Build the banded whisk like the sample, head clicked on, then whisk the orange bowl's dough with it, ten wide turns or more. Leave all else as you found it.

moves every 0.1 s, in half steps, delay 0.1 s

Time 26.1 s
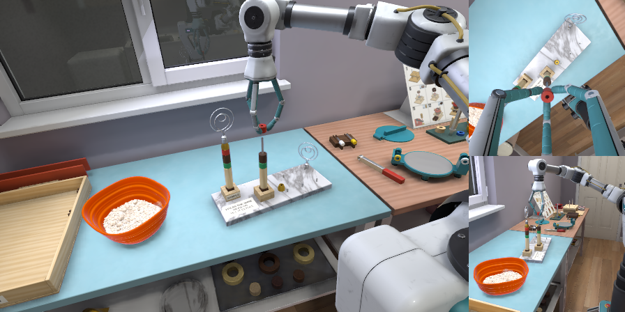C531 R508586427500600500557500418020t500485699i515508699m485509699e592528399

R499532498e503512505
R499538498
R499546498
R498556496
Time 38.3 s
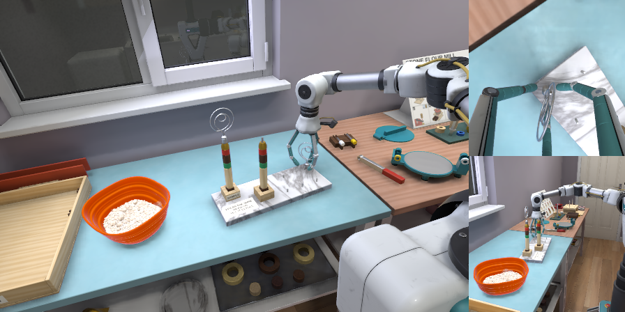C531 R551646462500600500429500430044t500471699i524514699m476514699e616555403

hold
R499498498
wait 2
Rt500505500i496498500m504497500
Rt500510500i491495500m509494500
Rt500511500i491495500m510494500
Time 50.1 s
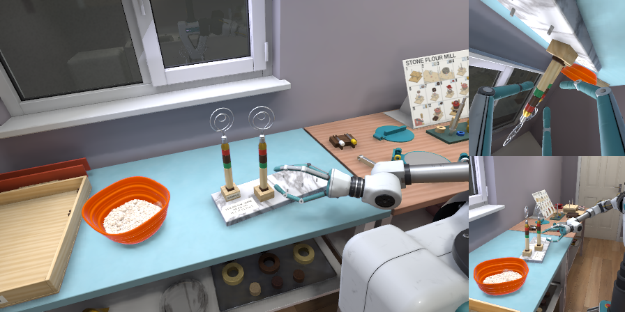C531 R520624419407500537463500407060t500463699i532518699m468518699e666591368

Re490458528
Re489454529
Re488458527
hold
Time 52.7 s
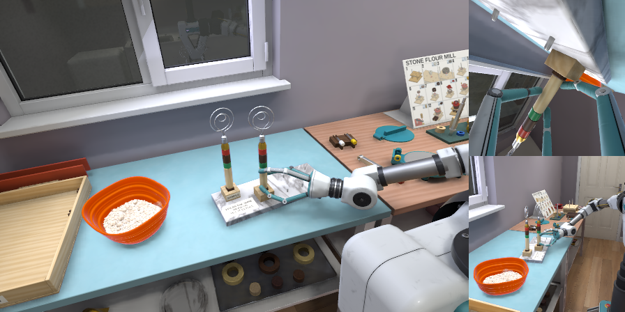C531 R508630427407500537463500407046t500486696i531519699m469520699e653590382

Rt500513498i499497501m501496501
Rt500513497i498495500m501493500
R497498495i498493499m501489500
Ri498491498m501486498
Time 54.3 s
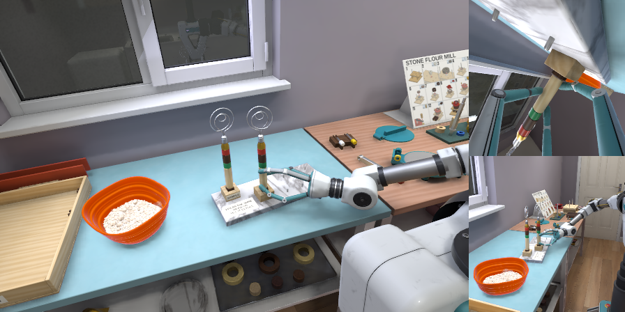C531 R508630427407500537463500407041t500485698i528517701m471517701e653590382

R498482496
R498462496
R498432496e515466498
R497404495498500501500
R489380488483498507500
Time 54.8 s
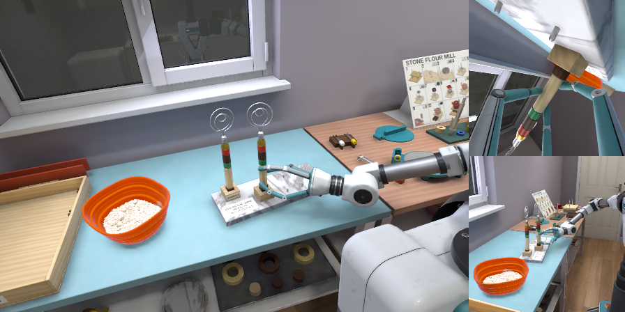C531 R509624427407500537463500407041t500485698i528517701m471517701e655586382

R479362475463498516500
R465350458441498526500
R453348439424496533500e502474504
R443348431415496536500e489464517
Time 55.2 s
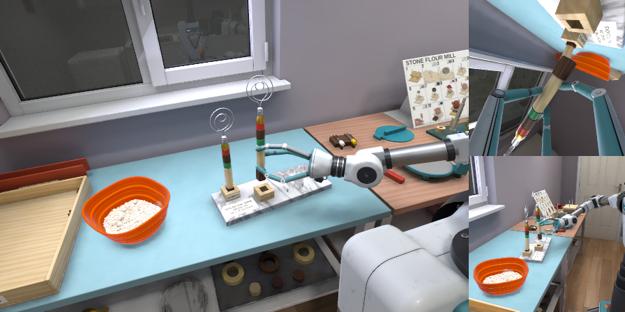C531 R506604423407500536465478409041t500485698i527517701m471516701e658581381

R437352427408496537500e478448530
R429362430406496536500e457444542
R421374436406496536500i497494497m508499497e443446550
R412388444406496536500i499493497m509501497e428454556
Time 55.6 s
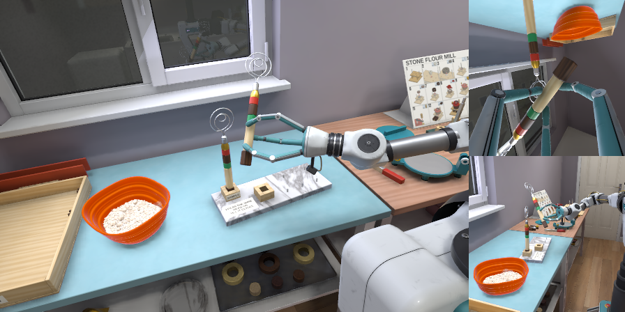C531 R496581412406500534475432431041t500484698i527518701m470515701e652572387

R404400450406496533500i499490497m511502497
R395408455406496533500i495486496m513495496
R387418462406496532500i490482496m514488496
R381426467406496532500i487483496m512481496e381500557
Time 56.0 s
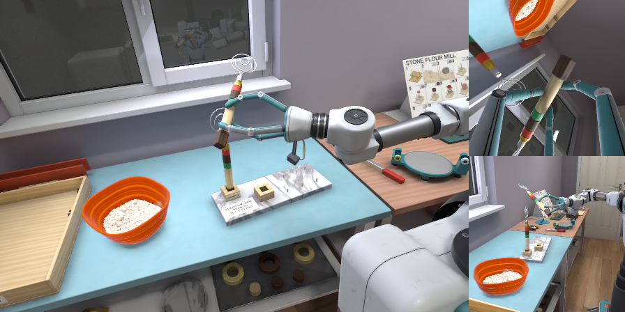C531 R482565405405501531491404475042t500487698i531516699m475522699e636566397

R376434475406496532500e371512551
R372444479406496532500e367526544
R369454486406498532500e357544535
R364468493406498532500e354560526
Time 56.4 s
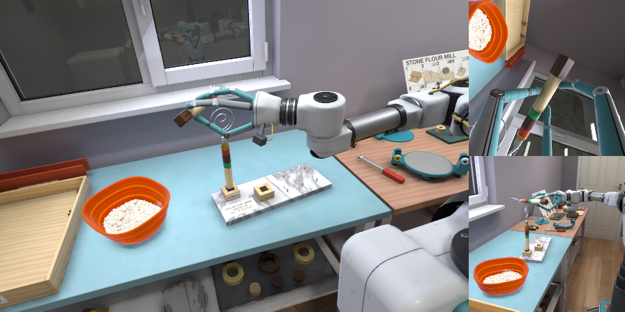C531 R462556400404501528506404527040t500483699i529513699m474516699e614568404

R360480502406498532500e350576514
R356496513406496532500e351592500
R352512522405496530500
R350526530405496530500i493502500m503498500
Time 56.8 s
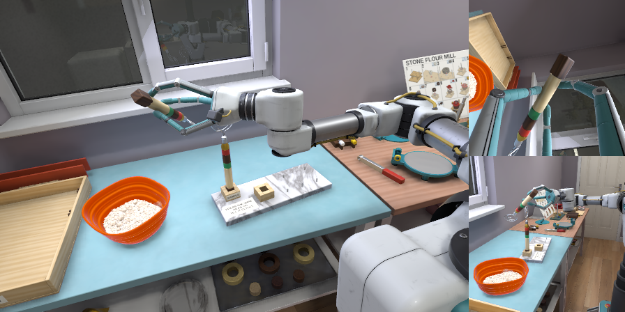C531 R440553401403501526518432571040t500483699i529513699m473516699e590580405

R347538534406498529500i490503500m504497500e346612453
R350542530413498525500i487502500m506495500e349600442
R357542522426498523500i487492499m511490498e360580436
R379536508445498517500i489482497m515487496e379560439
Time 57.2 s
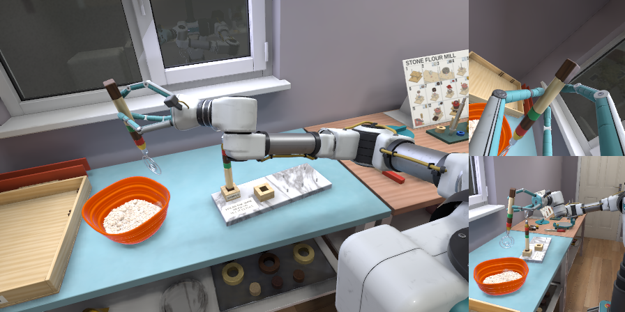C531 R416559406403501524523478595041t500489697i524525701m469519701e566596397

R402528497465498510500i491478496m516487496
R439516493481500506500
hold
R488502495
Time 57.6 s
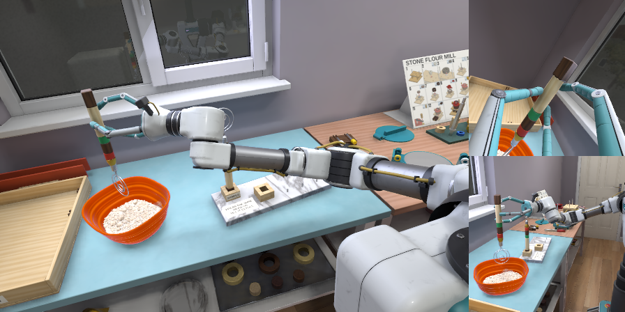C531 R402563406403500522522500597040t500485698i526517701m472517701e555601390

Ri498495497m505496497
Ri499494497m506494497
Ri499492497m507492497
Ri495488496m510486496
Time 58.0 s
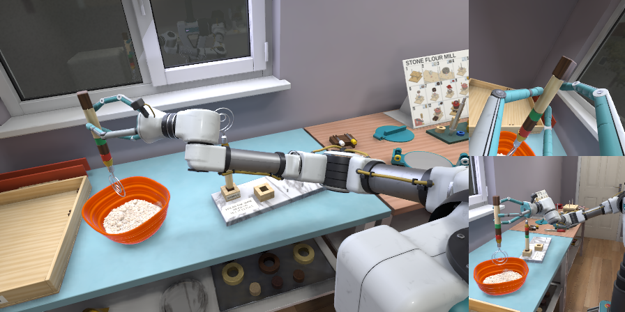C531 R401564405403500523523500597041t500487698i528519699m472520700e554601389

Ri492484497m511482496
R501496497i490482497m511480496
hold
R502496499
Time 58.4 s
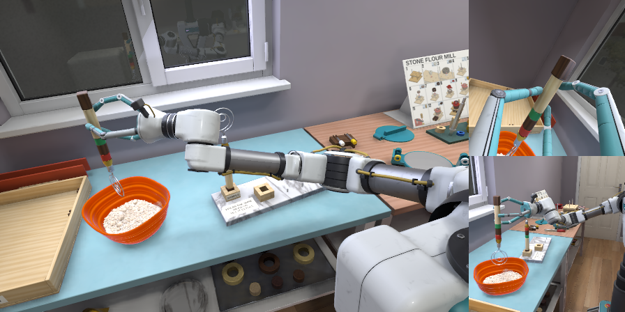C531 R401564405403500523523500597040t500483699i527515699m473515699e554601389

hold
hold
hold
R501534502501500497500
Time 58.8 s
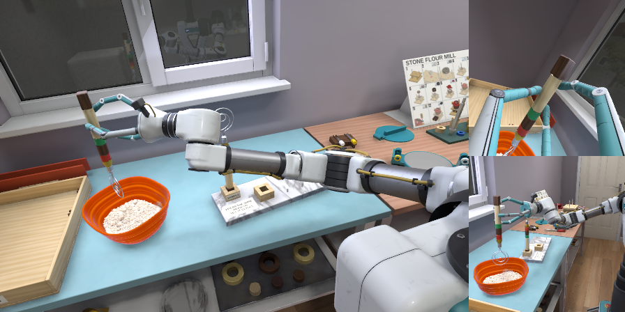C531 R401563406403500523523500597040t500482699i527514699m473514699e554601389

R503570505
R497604511500500496500e512556477
R487610509e501562470
R465596494e477554458
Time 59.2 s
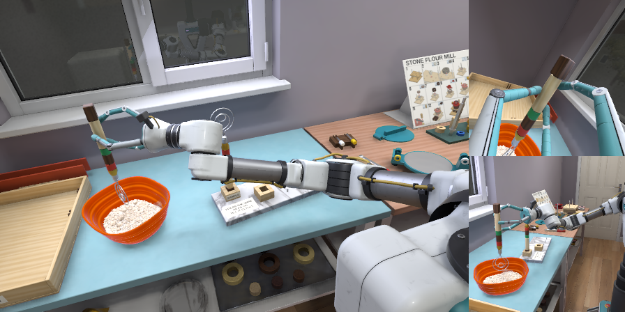C531 R401576407403502523523500597040t500482699i527514699m473514699e556608387

R450578471e457550446
R467556436e468554447
R503538414e499558457
R562526434e554556486
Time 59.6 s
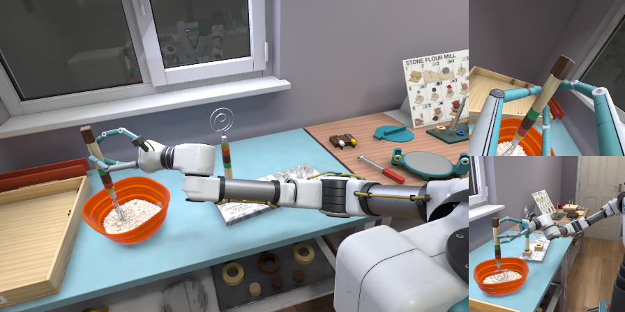C531 R396587400403502523523500597040t500482699i527514699m473514699e552617379

R606518480e597542515
R613514547e612512541
R587510600e595482552
R523506624e534456545
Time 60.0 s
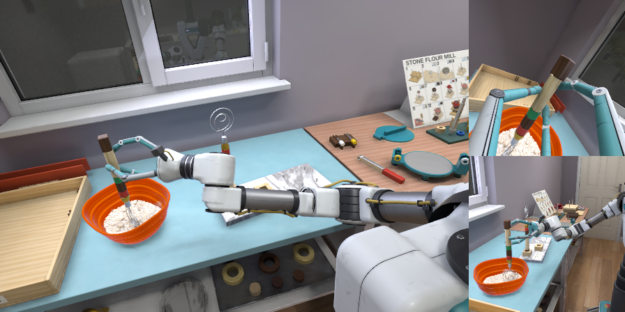C531 R412590406403502523523500597040t500482699i527514699m472513699e566621383

R458506619e470444528
R400504571e406452495
R367504512e371468461
R374502437e377498438
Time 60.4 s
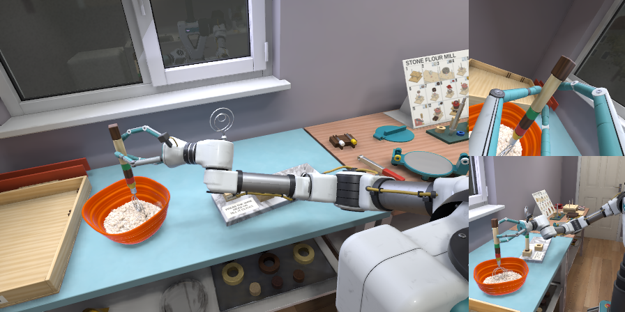C531 R398592417403502522522500597040t500482699i527514699m472513699e557614384

R407498385e407526426
R475498363e469552440
R540496375e526564465
R602496423e584558504
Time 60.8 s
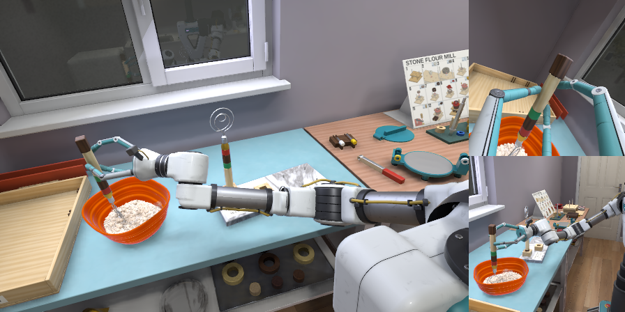C531 R394592398403502523523499597040t500482699i528512699m474515699e549620374

R633496484e620538534
R627496556e622504556
R593496606e599470564
R525496628e537446555
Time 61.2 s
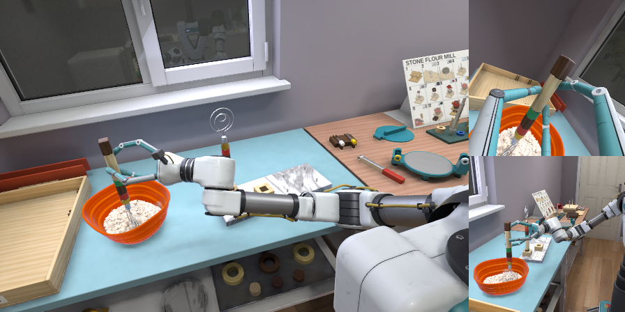C531 R411592403403502523523500597040t500482699i526514699m472512699e566623381

R459496621e469436535
R399496570e407444501
R366496510e371462466
R374498437e377494438
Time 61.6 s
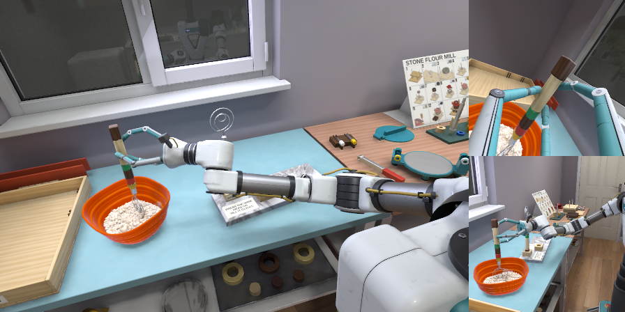C531 R398592417403502522522500597039t500482699i527514699m473513699e557615383

R407498385e407526426
R475498363e469554440
R542496374e528566464
R603496425e585558501
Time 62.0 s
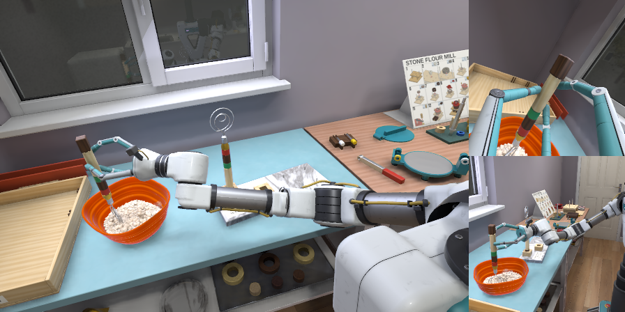C531 R392592400403502523523499597039t500482699i527512699m473514699e548620374

R633496484e619538533
R626498554e622504556
R593498606e599472567
R525496628e536446558
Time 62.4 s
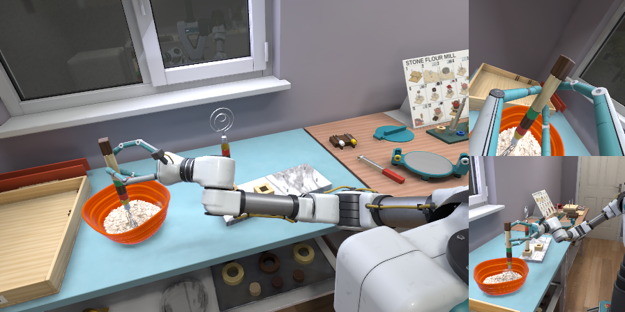C531 R411592403403502523523500597039t500481699i526514699m473513699e566624380

R459496621e470434537
R399496570e408442503
R366496510i500499500m504504500e372460468
R374498437i499499500m507507500e377494438
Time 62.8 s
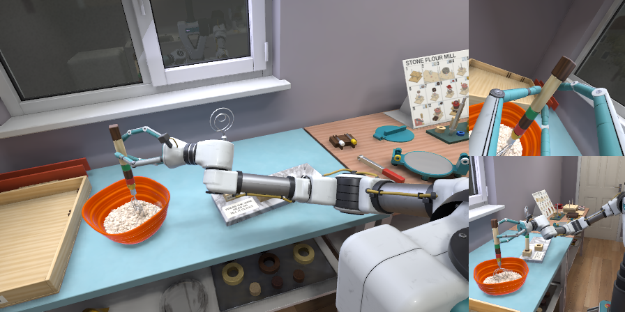C531 R401592417403502522522500597040t500483699i526516699m472514700e557615383

R408498387i498498500m509506499e406526424
R475498363i495491499m510496498e468554438
R542496374i491485498m509485497e527568462
R603494425i488483496m510478496e585560501
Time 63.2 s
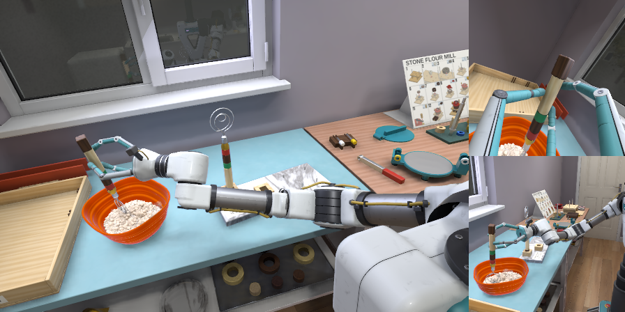C531 R392592399403502523523500597040t500489697i529518701m476525700e548621373

R634496486e619538533
R619496553e615504555
R585498597e591474562
R547496588e554468548
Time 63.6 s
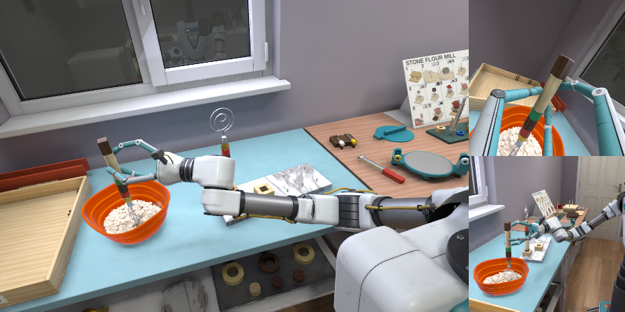C531 R410592403403502523523500597039t500484698i527515700m475517700e564625379

R520496557e528476530
Ri498498500m501498500e509488513
Ri498496499m503497499
Ri497494499m504495499
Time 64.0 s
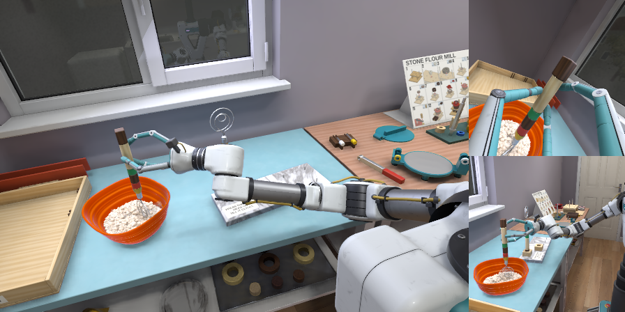C531 R413592410403502523523500597040t500487698i526520700m472518700e568622383

Ri497486498m508491497
Ri496481496m510487496
R496498502i493480496m511485496
R478498535
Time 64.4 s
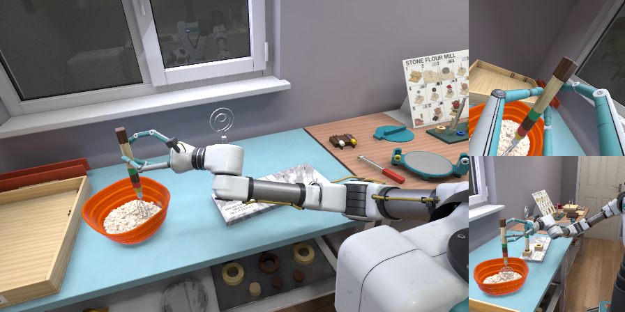C531 R413592410403502523523500597039t500484698i526517699m473516700e568622383

R452498570502500499500
R412498560
R380498518e384458475
R379498446e382490444
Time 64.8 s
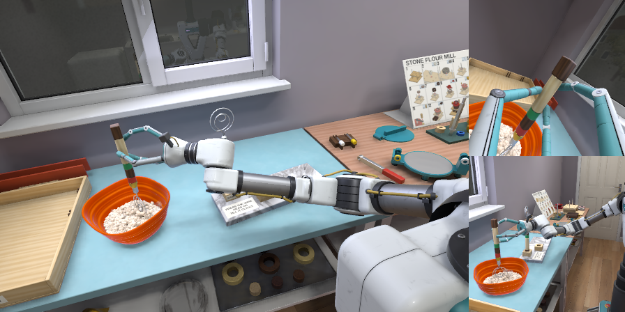C531 R402592419403502522522500597039t500483699i526515699m474515699e558616383

R405496390e405522427
R469498366e462552436
R534496371i497502500m500497500e521568456
R595496420i495504500m500495500e579562495
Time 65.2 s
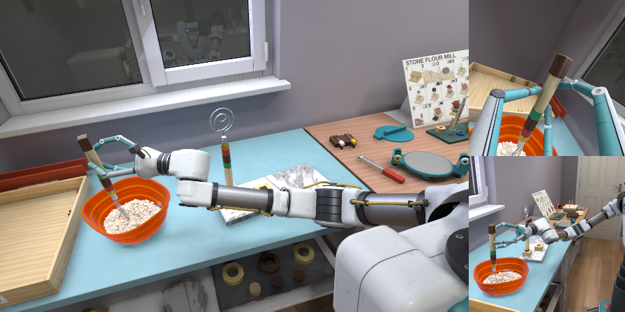C531 R393592401403502523523499597039t500484698i527514700m475518700e549621373

R632496478i493504500m499491500e618542528
R628498550i492497499m502484499e624508555
R600498602i492488498m506480497e606474567
R533496626i494480497m510479495e545446560
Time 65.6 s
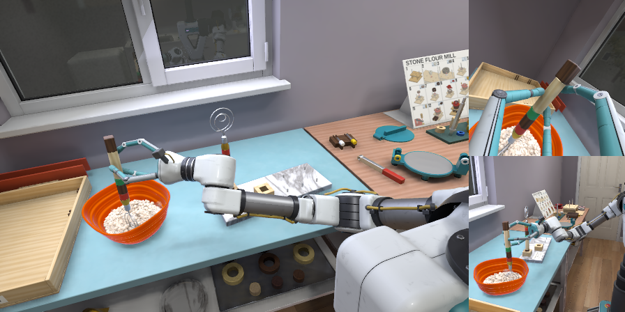C531 R412592404403502523523499597039t500487697i522524700m469515701e565625379

R467496623e479432544
R403496577e414440509
R366496517e374456474
R372498445e374492442
